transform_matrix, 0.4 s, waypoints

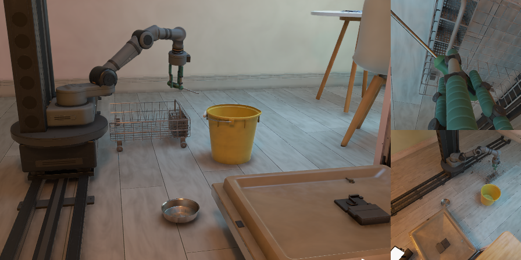R 609 363 341, 0 22 -98, -50 -84 -19, 44. Base. Camera 261 -1893 808, 19 93 -31, 98 -20 1
matrix: 0.866 -0.501 0.002 0.609 -0.489 -0.845 0.218 0.363 -0.107 -0.190 -0.976 0.341; gripper: 0.044
base: 0.000 0.000 0.000

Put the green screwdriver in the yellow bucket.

matrix: 0.865 -0.502 0.002 0.558 -0.490 -0.843 0.221 0.302 -0.109 -0.192 -0.975 0.274; gripper: 0.035
